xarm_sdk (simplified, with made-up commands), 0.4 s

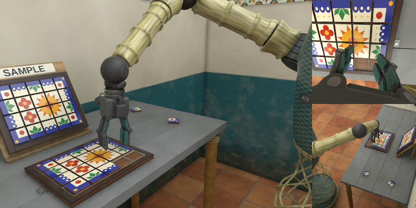R 799 -67 73, 6 6 -100, -86 -50 -8, 64. Base. Camera 722 671 410, -8 -96 -28, -100 9 -1
arm.set_servo_cartesian([798.6, -67.5, 72.6, -175.3, 1.0, -59.6])
arm.set_gripper_position(489)
base.move(0.0, 0.0, 0.0)

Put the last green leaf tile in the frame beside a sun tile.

arm.set_servo_cartesian([781.9, -198.6, 74.2, -177.3, 1.9, -84.0])
